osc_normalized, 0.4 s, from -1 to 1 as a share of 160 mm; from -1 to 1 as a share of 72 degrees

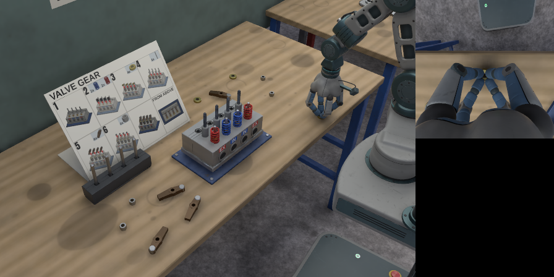R 361 -212 23, 0 0 -100, 79 61 0, 11, tips 0 -16 155, 15 0 155, 0 14 155, -15 0 155. Base. Camera -34 1019 996, 44 -60 -67, -81 -58 -1

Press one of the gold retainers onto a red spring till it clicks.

[0.033, 0.054, 0.168, 0.000, 0.000, 0.000, 1.00, 0.000, 0.025, -0.012, -0.025, 0.000, -0.018, 0.000, -0.032, -0.018, 0.031, 0.000, -0.019, 0.000, 0.000, 0.000]
